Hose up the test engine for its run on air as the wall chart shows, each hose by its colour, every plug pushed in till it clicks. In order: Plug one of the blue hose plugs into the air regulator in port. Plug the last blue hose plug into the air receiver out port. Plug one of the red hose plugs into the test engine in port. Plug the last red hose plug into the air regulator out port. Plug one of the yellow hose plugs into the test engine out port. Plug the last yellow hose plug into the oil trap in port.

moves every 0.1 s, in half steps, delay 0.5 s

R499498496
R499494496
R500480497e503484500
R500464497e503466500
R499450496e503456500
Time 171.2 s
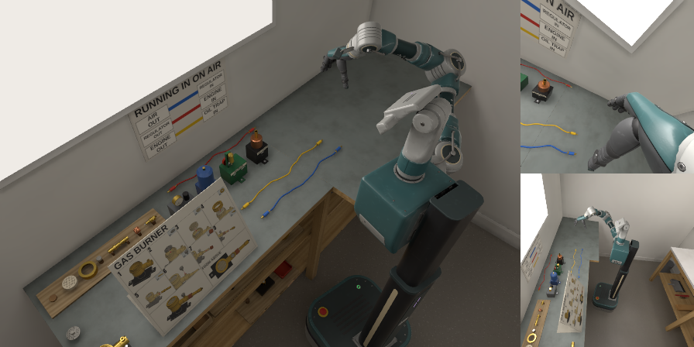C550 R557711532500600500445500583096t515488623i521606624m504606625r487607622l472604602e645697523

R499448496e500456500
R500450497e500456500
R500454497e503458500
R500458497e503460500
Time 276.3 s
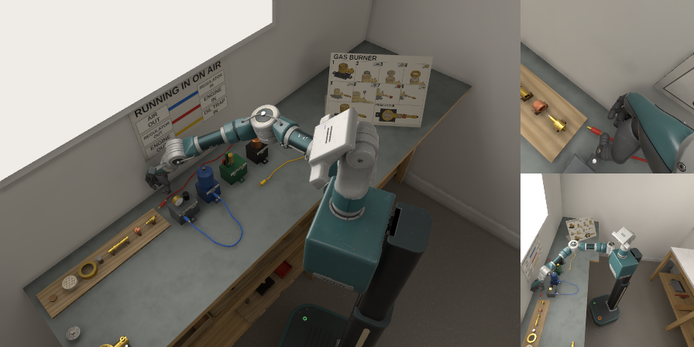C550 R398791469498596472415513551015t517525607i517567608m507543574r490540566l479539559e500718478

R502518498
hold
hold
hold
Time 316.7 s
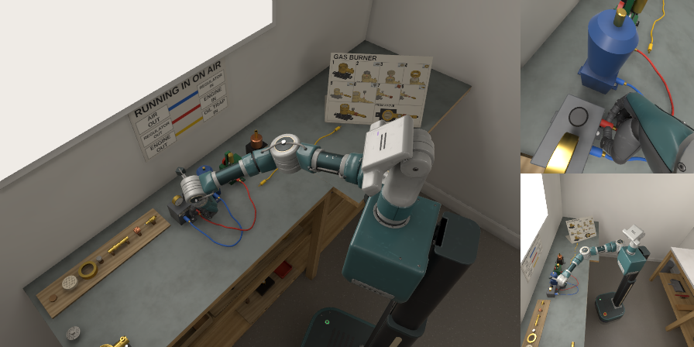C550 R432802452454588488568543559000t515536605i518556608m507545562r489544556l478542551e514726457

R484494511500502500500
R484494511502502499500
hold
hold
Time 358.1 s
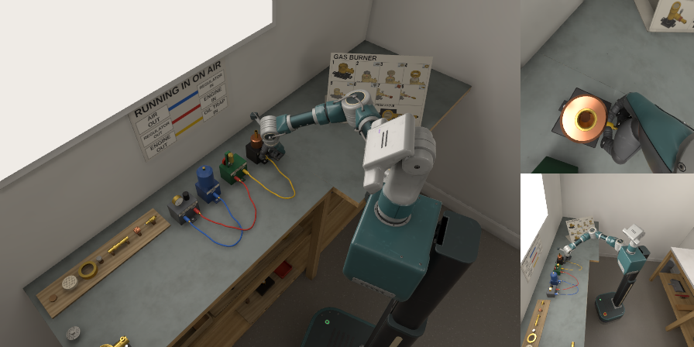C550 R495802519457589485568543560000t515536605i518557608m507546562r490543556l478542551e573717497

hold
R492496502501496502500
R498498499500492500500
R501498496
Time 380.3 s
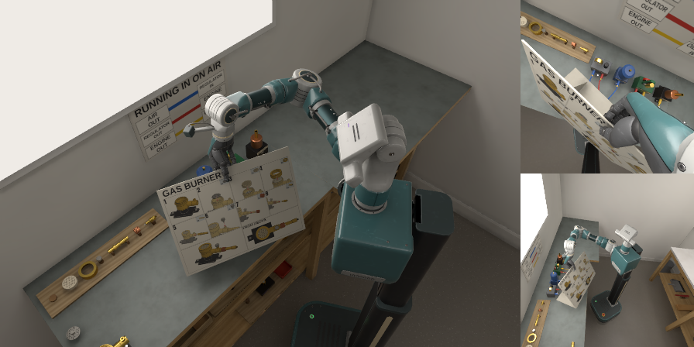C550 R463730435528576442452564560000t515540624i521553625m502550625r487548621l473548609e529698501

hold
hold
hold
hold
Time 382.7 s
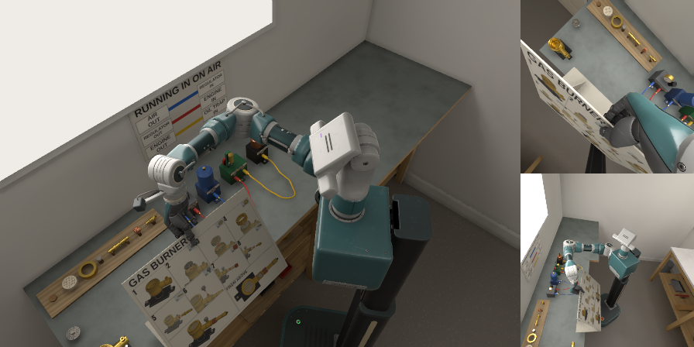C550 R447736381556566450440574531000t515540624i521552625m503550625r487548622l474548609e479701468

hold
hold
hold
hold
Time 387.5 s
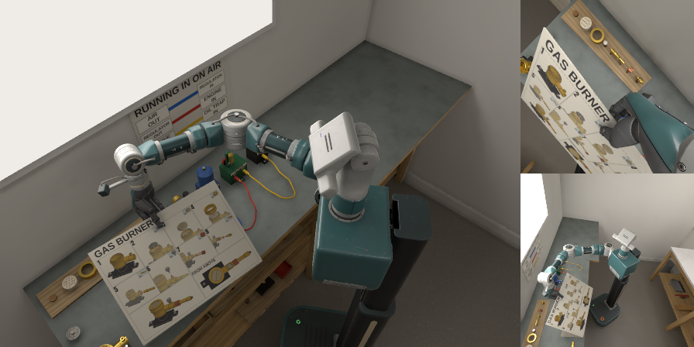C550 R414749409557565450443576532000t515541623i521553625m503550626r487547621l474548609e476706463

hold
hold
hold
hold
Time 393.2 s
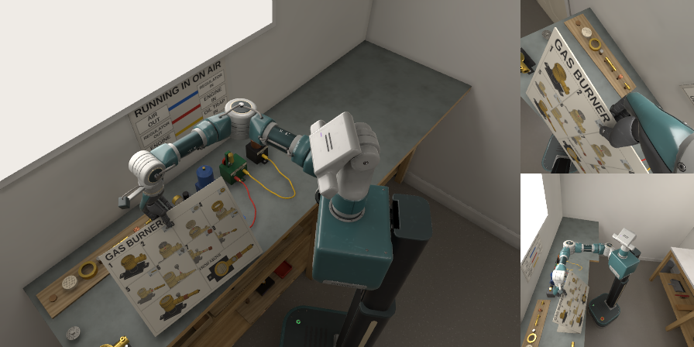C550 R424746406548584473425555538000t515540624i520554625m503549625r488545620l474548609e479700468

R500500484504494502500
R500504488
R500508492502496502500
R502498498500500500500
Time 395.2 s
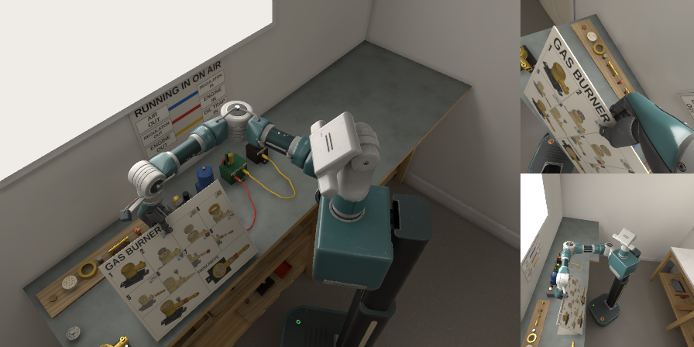C550 R423747402546587481421550536000t515540624i521553625m503549625r488545620l474548609e477699464

R502504494504494508500
R500508494504494508500
R502510496
R502496498500500500500
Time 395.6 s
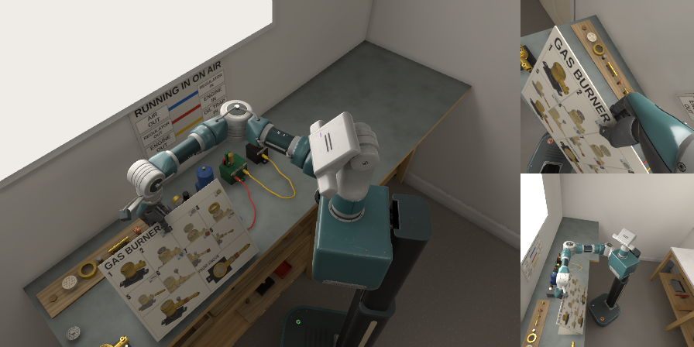C550 R423746402545587482420549536000t515540624i521553625m503549625r488545620l474548609e477698464

R500496498500500498500
hold
hold
hold
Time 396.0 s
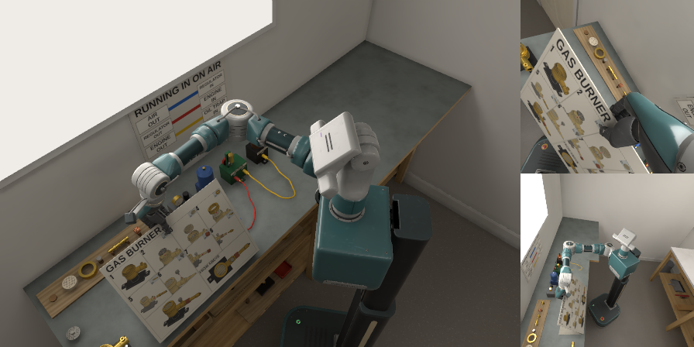C550 R423747401541590486416543533000t515540624i521553625m503549625r487545620l474548609e477698465

hold
R502500500500498502500
R502502500
hold
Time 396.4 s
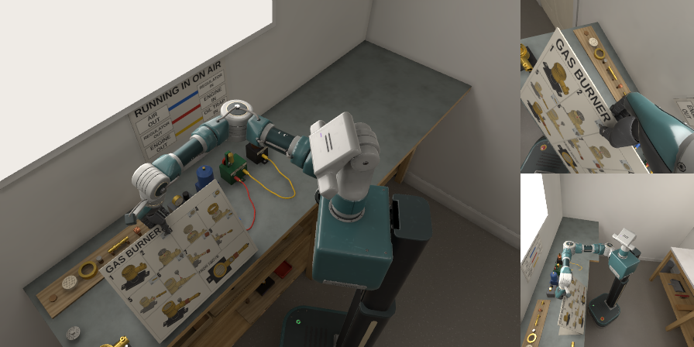C550 R423747401542590486417544534000t515540624i521553626m503549625r487545620l474548609e477698464

hold
hold
R502498498
hold
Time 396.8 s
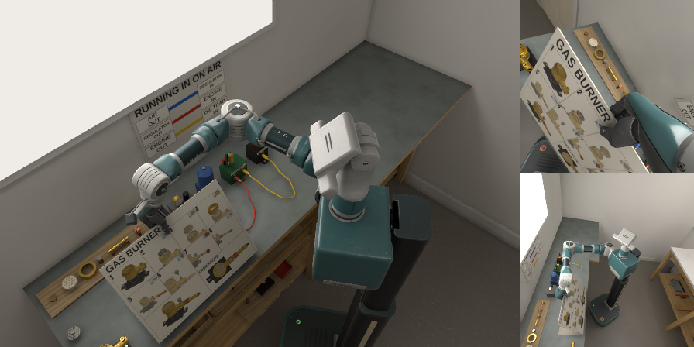C550 R423747401541590486416543533000t515540624i521553626m503549625r487545620l474548609e477698465

hold
hold
R502500498500500500500t497523489i499483492m501494497r501498499
R502502498t499504499i500497499m500499500r500499500
R502502498502500500500t500499500i501501500m500501500r500501500l500501500
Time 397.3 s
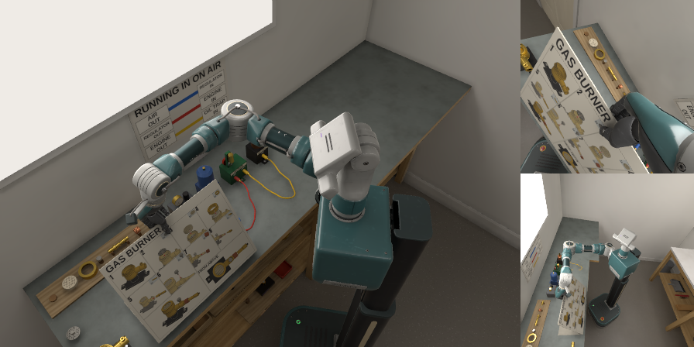C550 R423747401541590486416543533000t515540624i521553626m503549625r487545620l474548609e477698465

Rt500499500i501502500m500502500r500502500l500502500
Rt498499500i500502500m500503500r500503500l500503500
Rt498499500m500503500r500504500l500503500
Rt498493500i500505499m500510500r499511501l499509501
Rt498486499i500513499m500515500r500515501l498516501
Rt499481499i500517499r500518501l499521500
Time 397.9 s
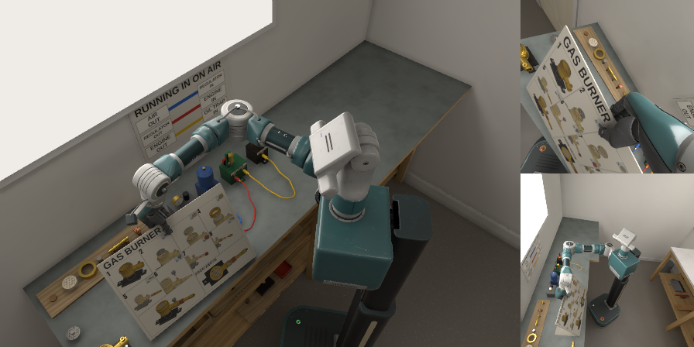C550 R423747401541590487416543534001t517537624i521556626m503550625r488546620l474549609e477698465

Rt500487500m501514500l500513500
Rt500495500i500505500r500511500l501510500
Rr500508500l500506500
hold
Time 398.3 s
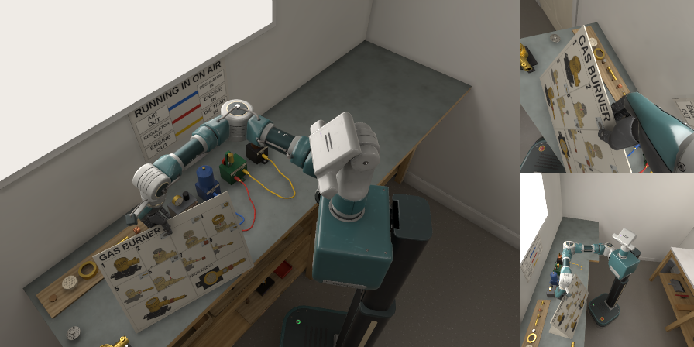C550 R423747401541590487416543534016t515530624i521563625m503560625r487557621l472559610e477698465

Rm500501500
hold
hold
R502498498
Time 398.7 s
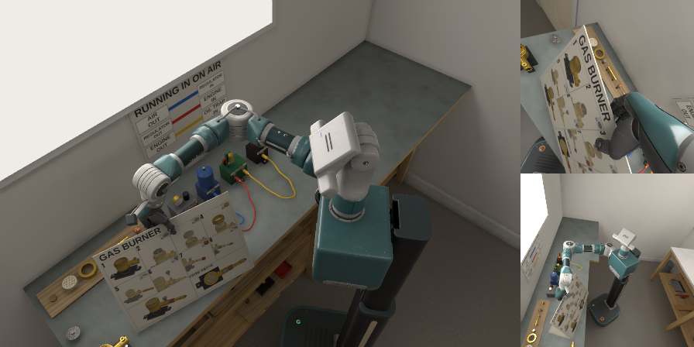C550 R423747401541590487416543534040t515519624i521575625m504573625r487573621l472575610e477698465

hold
R498490502
R492476508
R486460514
R480442520
R484428512
R510422486
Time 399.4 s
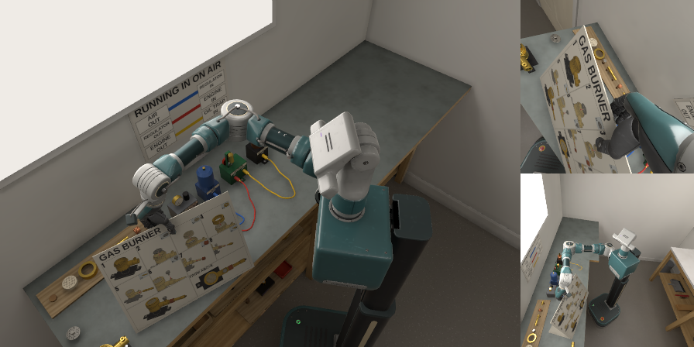C550 R423746401541590487416543534040t515519624i521574625m504574625r487575621l472577609e477697465

R539426459
R559438441
R565446435e504452484
R563452437e506446482
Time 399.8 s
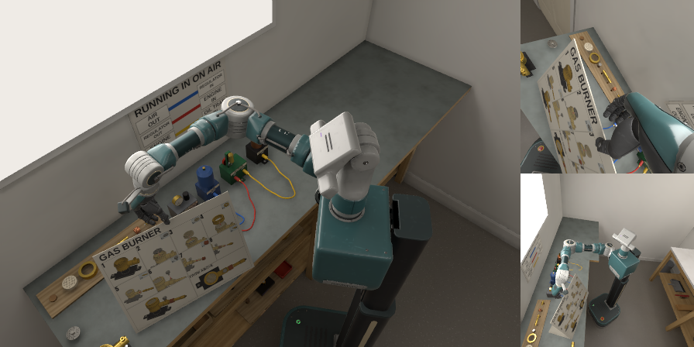C550 R419735405541590487416543534040t515519624i521574625m504574625r487575621l472577609e477692464

R559456441e504454480
R549466453e506458482
R533476467e508462486
R516488482
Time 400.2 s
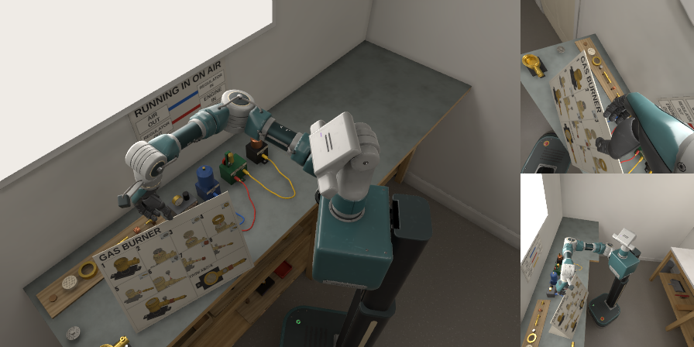C550 R429722395540590487416542534040t515519624i521574625m504574625r487575621l472577609e478683461

hold
hold
hold
hold
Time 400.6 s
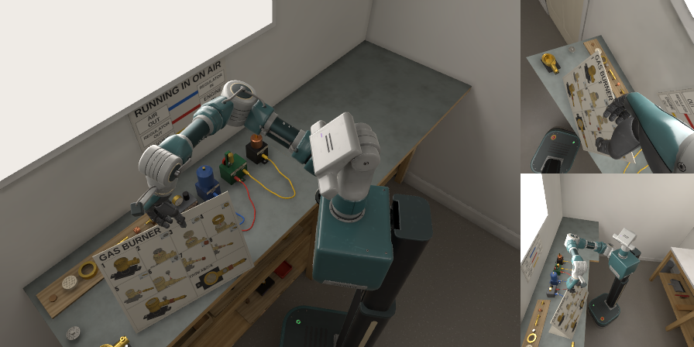C550 R439714386540590487416542534040t515519624i521574625m504574625r487575621l472577609e479673457

hold
R502500494
hold
hold
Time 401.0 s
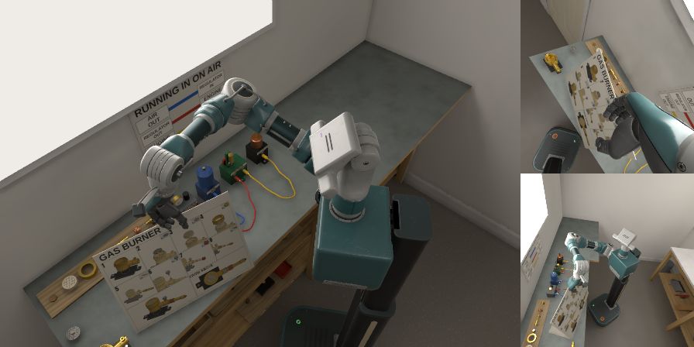C550 R440714385541590487416543534040t515519624i521574625m504574625r487575621l472577609e479673456

hold
R478506506498508500500
R450512515498518500500
R428518525498528498500
R418520527496532498500
R414522529496534498500
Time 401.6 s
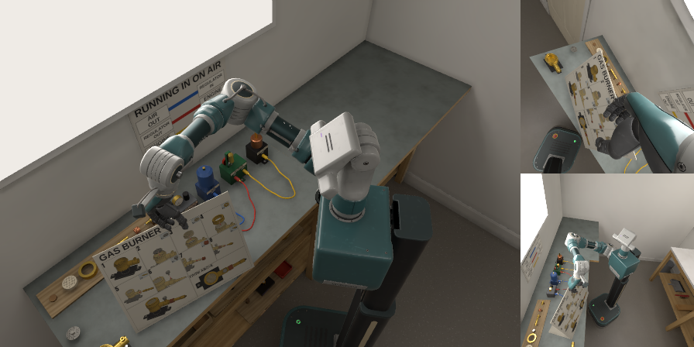C550 R439714385541590487416543534040t515519624i521574625m504574625r487575621l472577609e479673456

R414522529498534500500
R414522529498534500500
R414522529498536500500
R414524529498536500500
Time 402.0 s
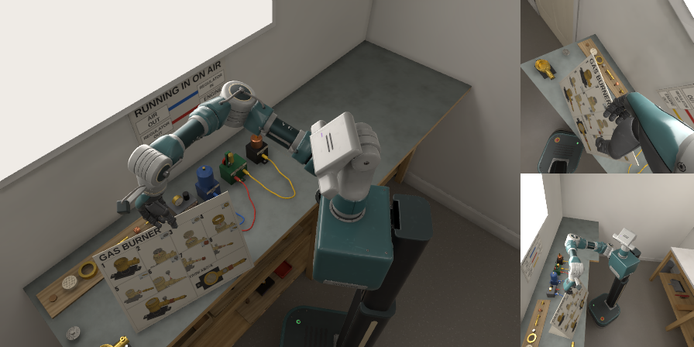C550 R430716388540590481421544543040t515519624i521574625m504574625r487575621l472577609e477675455

R420526523498532500500
R452540505498522500500
R488552486500512502500
R508548478500506502500
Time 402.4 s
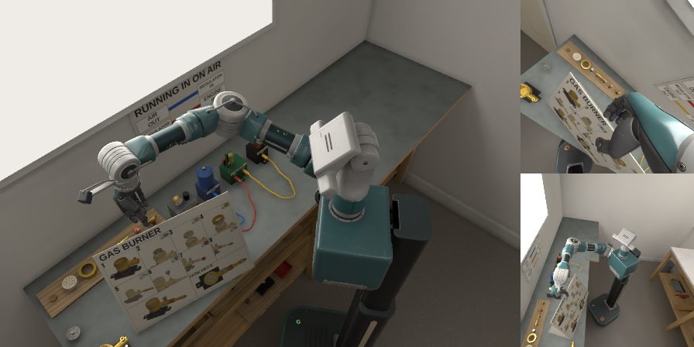C550 R408721395534588468437547562040t515519624i521574625m504574625r487575621l472577609e472680446

R512532482
R508518488
hold
hold
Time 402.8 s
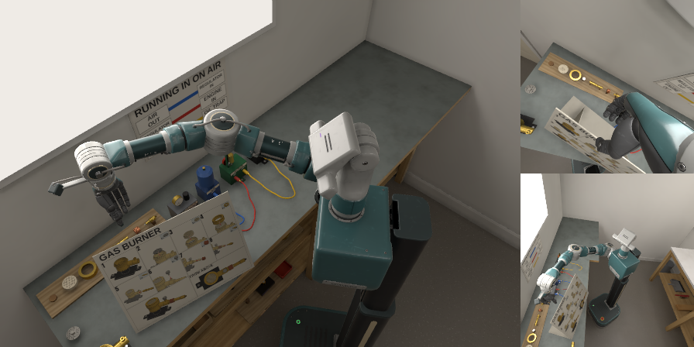C550 R394729397528587460451548572040t515519624i521574625m504574625r487575621l472577609e468685437

hold
hold
R516514484500502500500
R526530472500504500500
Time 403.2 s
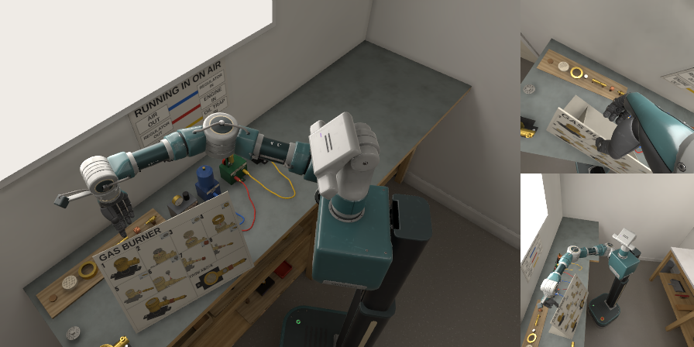C550 R395735395526588459452548573040t515519624i521574625m504574625r487575621l472577609e468688439

R526540470
R520542472502502500500
R516542474
R514538476
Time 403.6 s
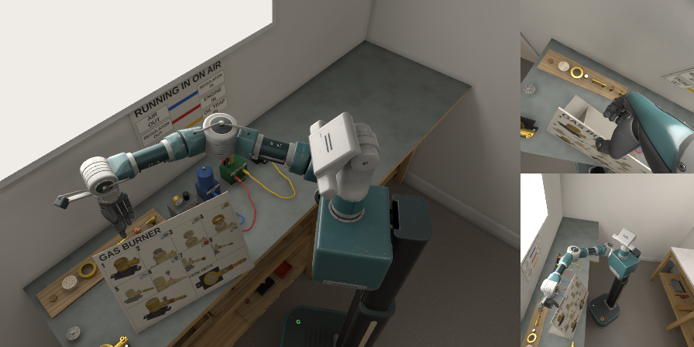C550 R396736394526588459452548573040t515519624i521574625m504574625r487575621l472577609e468688439

R510524486
hold
hold
hold
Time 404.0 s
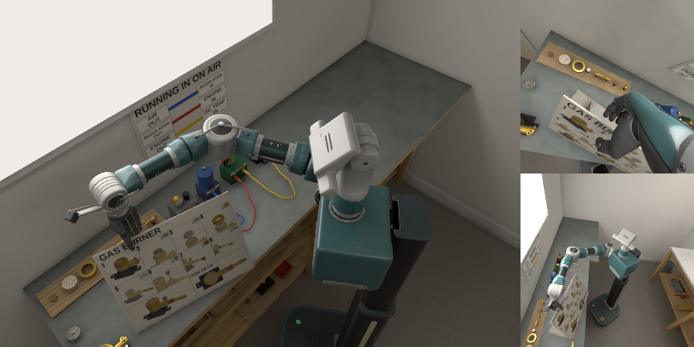C550 R401745388525588460453548574040t515519624i521574625m504574625r487575621l472577609e468692440

hold
hold
Rt500505500i500496500m500495500r500495500l500496500
hold
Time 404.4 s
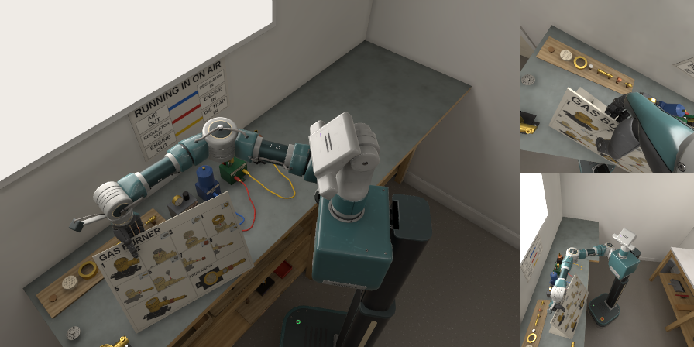C550 R402748387525588459453548574040t515519624i521574625m504574625r487575621l472577609e467693441

Ri500496500m500495500r500495500l501495500
Rt500503500i500496500m500495500r500495500l501495500
Rt500503500i500496500m500495500r500495500l500495500
Ri500496500m500495500r500495500l500495500
Rt500503500i500496500m500495500r500495500l500495500
Rt500503500i500496500m500495500r500495500l500494500
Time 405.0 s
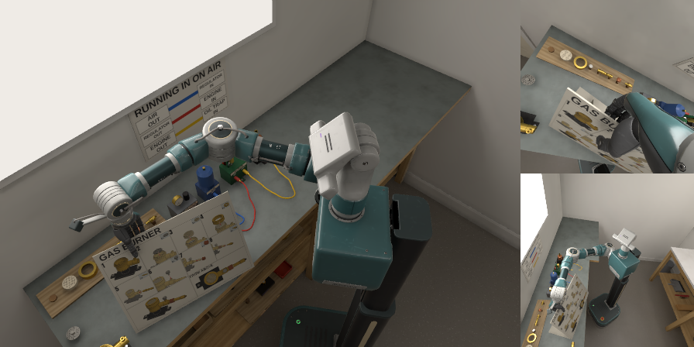C550 R402748387526588460453548574031t515523624i521570625m504570625r487570621l472573609e467693441

Rt500503500i500496500m500495500r500495500l500494500
Rt500504500i500496500m500495500r500495500l500494500
Rt500504500i500496500m500495500r500495500l500494500
Rt500504500i500496500m500495500r500495500l500494500
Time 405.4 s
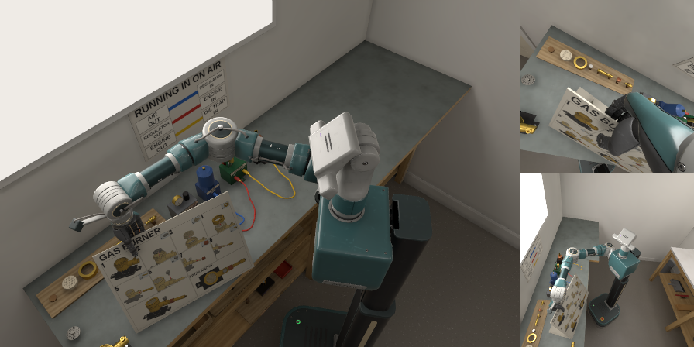C550 R402748387526588460453548574023t515526624i521565625m504563625r487564621l472566610e467693441

Rt500504500i500495500m500495500r500495500l500494500
Rt500504500i500495500m500500499r500495500
Rt500504500i500495500
Rt500504500i500495500m500502500
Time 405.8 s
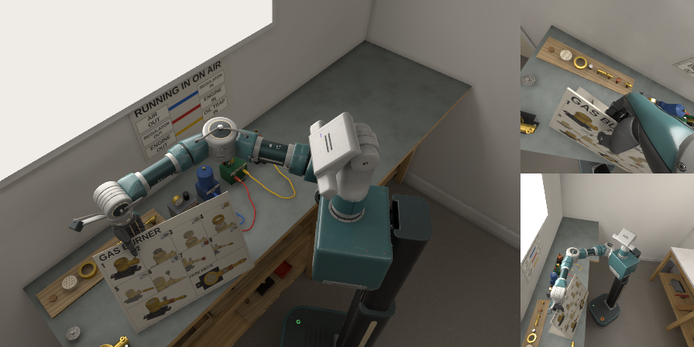C550 R402748387526588460453548574013t515531624i521560625m504557625r487557622l472559610e467693441

Rt500504500i500496500r500499500
Rt500501500i500498500
Rt501515494i499492496m500496498r501497499l500498500
Rt503530486i499484492m500492496r501495498
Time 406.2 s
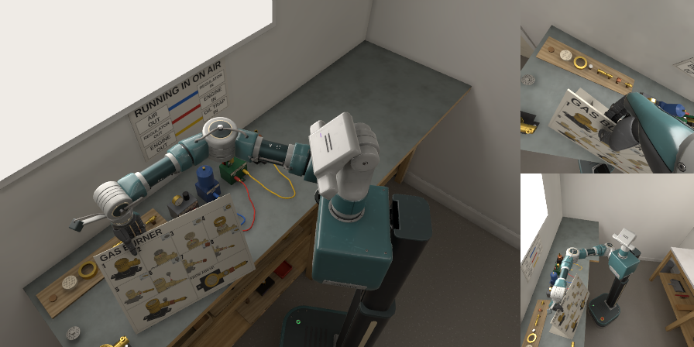C550 R402748387526588460453548574004t515535624i521555625m504555625r487552622l472553610e467693441

Rt505539477i498478488m501490494r501493497
Rt505537478m501492496
Rt504538478i493478488r501493497l500499500
Ri496476488
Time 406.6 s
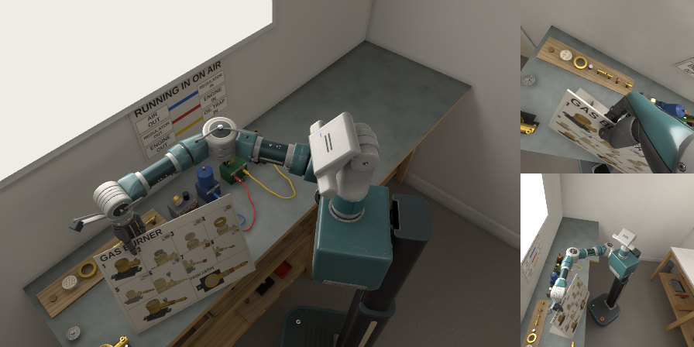C550 R402748387525588460453548574001t515538624i521552626m504555625r487552622l472552610e467693441

Rr502492496
Ri497476487m500492496
hold
hold
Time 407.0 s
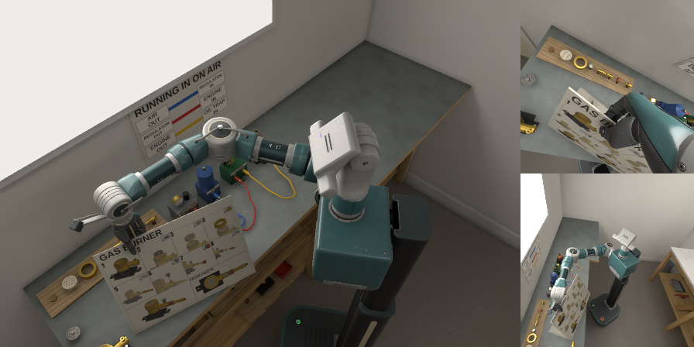C550 R402748387526588460453548574000t516540623i522552625m505552623r487551622l472551610e467693441

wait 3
R506498496500498500500
R510498492500496500500
R518498488500492500500
R524498482500488500500
R530498478500484498500
R532498479500482498500t504536479
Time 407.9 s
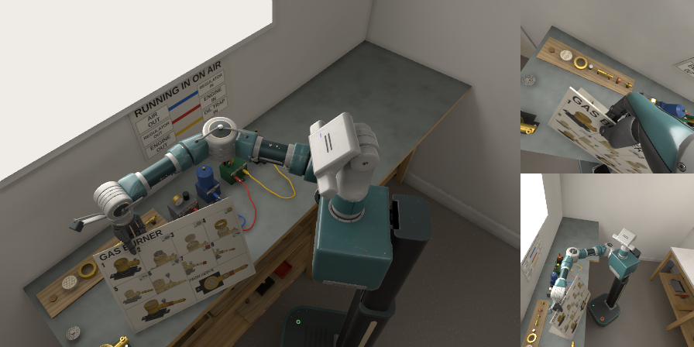C550 R402748387525588460453548574000t516540623i521552625m505552624r487551622l472550610e467693441

R534498479500480500500
R536498481500480500500e504492508
R534500483500482500500
R530498485500486498500
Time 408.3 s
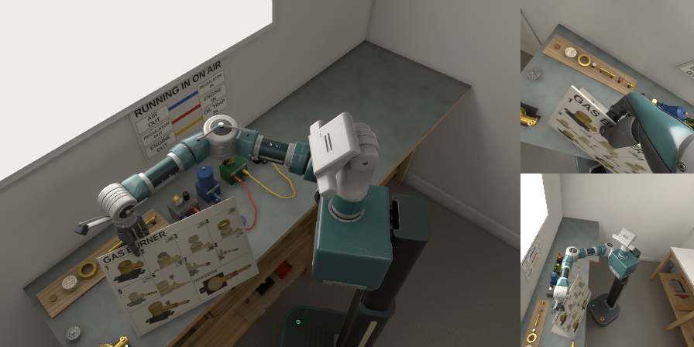C550 R406748384529588462446548570000t516540623i521552626m505552623r487550622l472550610e468693443

R522498488500490498500
R514498492500494500500
R508498496500496500500
R504498498
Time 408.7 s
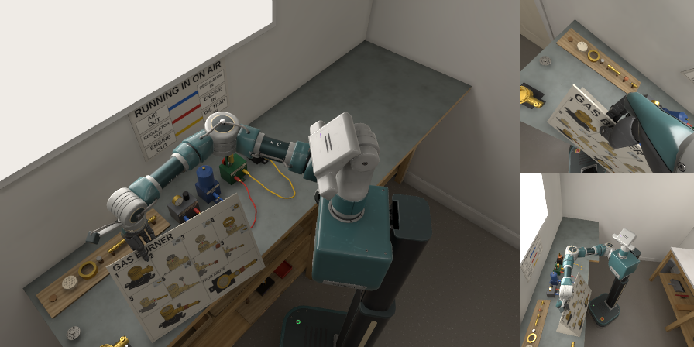C550 R413748381533588466438548562000t516540623i521552626m505551623r487549621l472550610e469692445

hold
hold
Rt501520492i499487495m500497499r501497499
Rt500499500i500499500m500499500r500500501
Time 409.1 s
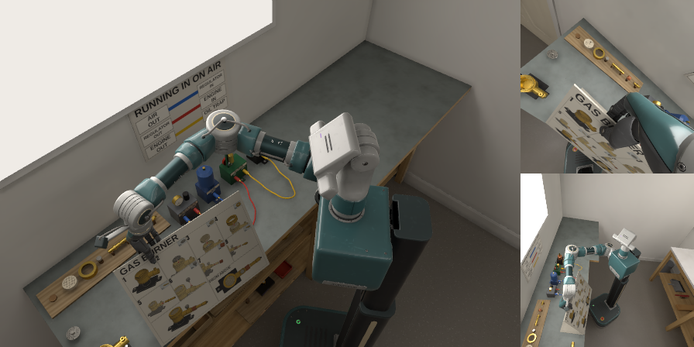C550 R417748379535588468434548558000t516540623i521552626m505551623r487549621l472550610e469691446

R502496498i500501500m500501500r500501500l500501500
Rt500499499i499501499m500502499r500502499l500502500
Rt500499499i499502499m500503499r500503499l500503500
Rt500498500i500502500m500503500r500503500l500504500
Rt499492501i500510500m500509501r500508500l500510500
Rt499487501i500517499m500514501r500512500l500519500
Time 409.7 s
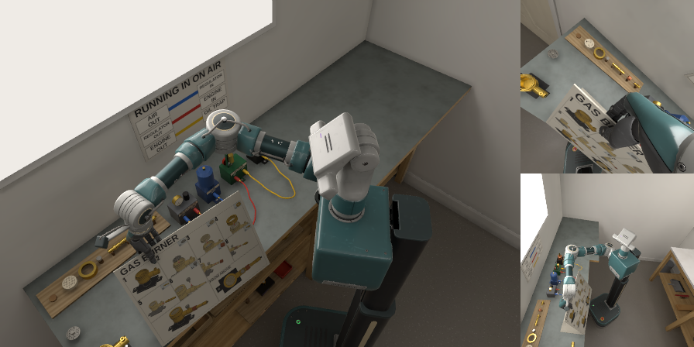C550 R417748379536588468434548558000t516538624i522554626m505552624r488550622l472550610e469691446

Rt499484501i500517499m499516501r500516500l500517500
Ri500510500m499511501l499514500
Rr500511500l501508499
Rm500502500
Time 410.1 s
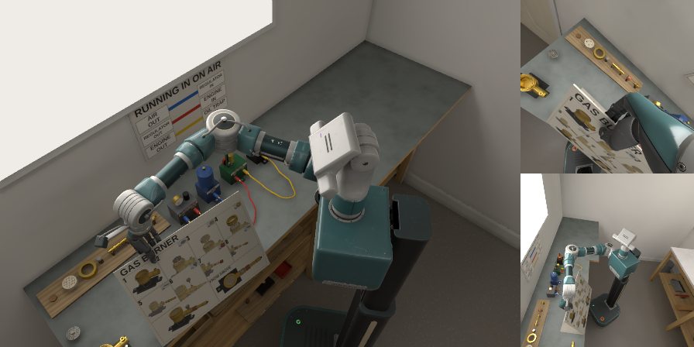C550 R417748379536588468434548558004t516537623i521557626m505555623r488553621l472553610e469691446

Rm500501500
hold
hold
hold
